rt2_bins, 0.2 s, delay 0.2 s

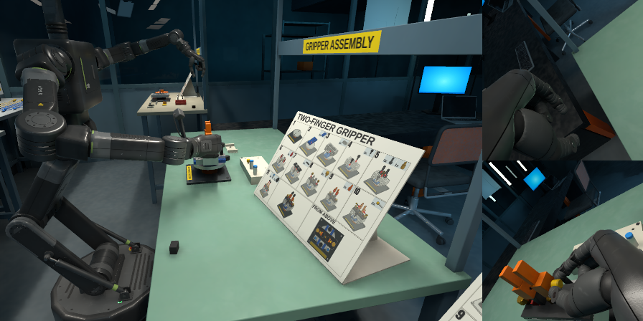R 500 -269 151, 6 97 -23, 100 -7 0, 1, tips 16 35 124, 17 57 126, 6 45 63, -10 43 56, -22 42 51. L 509 424 327, 0 1 -100, -100 0 0, 17, tips 15 -24 124, 16 -69 126, 7 -43 74, -10 -40 66, -21 -39 60. Base. Camera 422 -1213 429, 19 92 -35, 98 -20 0

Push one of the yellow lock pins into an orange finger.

0 128 128 128 128 128 128 255 128 128 128 128 128 128 128 128 128 128 128 128 128 128 128 128 128 128 128 128 128 211 128 128 128 128 128 128 128 128 128 128 128 128 128 128 128 128 128 128
